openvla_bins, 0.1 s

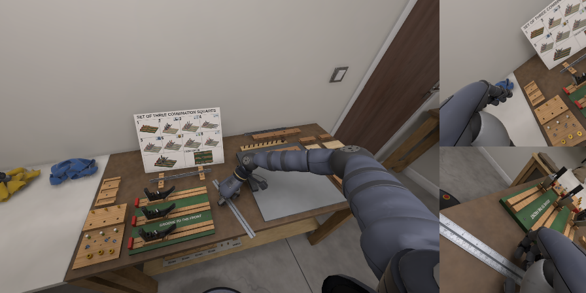R 41 247 715, 0 74 68, -85 35 -39, 19, tips 17 23 107, 17 71 108, 6 43 74, -10 40 66, -22 39 59. L -437 103 285, 0 74 68, 24 66 -71, 96, tips 15 12 123, 21 -106 124, 4 -106 125, -13 -107 122, -28 -104 102. Base. Camera 658, 0 -74 -68

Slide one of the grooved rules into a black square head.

128 130 129 128 128 128 51 128 128 128 128 128 128 128 128 128 128 128 128 128 128 128 128 128 128 128 128 128 255 128 128 128 128 128 128 128 128 128 128 128 128 128 128 128 128 128 128
